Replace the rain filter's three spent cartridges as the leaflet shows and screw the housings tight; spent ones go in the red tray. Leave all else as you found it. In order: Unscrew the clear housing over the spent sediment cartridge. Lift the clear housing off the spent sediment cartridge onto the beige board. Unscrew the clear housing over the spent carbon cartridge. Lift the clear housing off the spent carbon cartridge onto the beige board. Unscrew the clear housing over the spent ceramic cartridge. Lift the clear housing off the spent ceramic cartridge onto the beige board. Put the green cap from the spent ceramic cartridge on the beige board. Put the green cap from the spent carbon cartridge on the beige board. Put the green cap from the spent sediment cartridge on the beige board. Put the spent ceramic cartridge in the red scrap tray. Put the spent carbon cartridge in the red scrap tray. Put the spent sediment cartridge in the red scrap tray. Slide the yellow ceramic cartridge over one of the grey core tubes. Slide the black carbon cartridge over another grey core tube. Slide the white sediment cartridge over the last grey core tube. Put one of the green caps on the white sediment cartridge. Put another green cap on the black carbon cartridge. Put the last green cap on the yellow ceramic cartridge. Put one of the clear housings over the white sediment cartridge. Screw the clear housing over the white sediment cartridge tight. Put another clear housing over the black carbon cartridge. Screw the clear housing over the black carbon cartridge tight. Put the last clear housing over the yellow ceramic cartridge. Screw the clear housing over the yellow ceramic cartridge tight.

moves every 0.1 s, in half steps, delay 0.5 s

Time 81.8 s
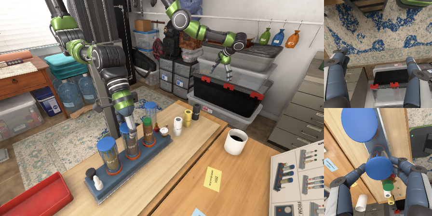C536 R471588344500600499448501585047t500469644i512533646m488533646e402536423 L596602488500600500444500583126t500575645i512426647m488426647e526522496

R498470500
R498440500
R498408500502500500500
R498388500
R496380501
R497388508
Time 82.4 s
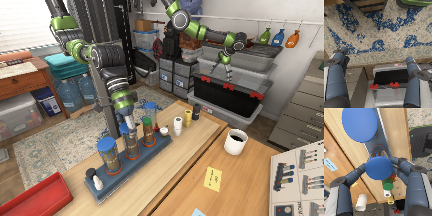C536 R471587344500600500448500585047t500469644i512533646m488533646e402536423 L596602488500600500444500583126t500575645i512426647m488426647e526522496

R497402521
R498434547
R500472577
R501510601
